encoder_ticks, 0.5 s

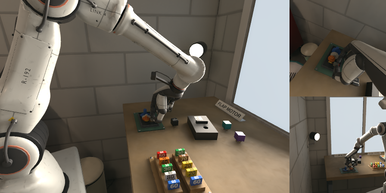R joints 5 17 105 13 83 -111, 515 91 22, -31 1 -95, 32 94 -9, 4, tips 25 48 155, 26 82 158, 9 64 89, -15 61 80, -31 60 72. Torso joints 385. Base. Camera 193 -420 370, 44 82 -36, 88 -48 -1
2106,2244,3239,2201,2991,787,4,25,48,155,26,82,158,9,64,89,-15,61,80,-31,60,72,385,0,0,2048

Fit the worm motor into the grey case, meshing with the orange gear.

2105,2242,3236,2197,2997,793,0,26,57,151,26,75,154,9,64,89,-14,60,79,-31,60,72,385,0,0,2048
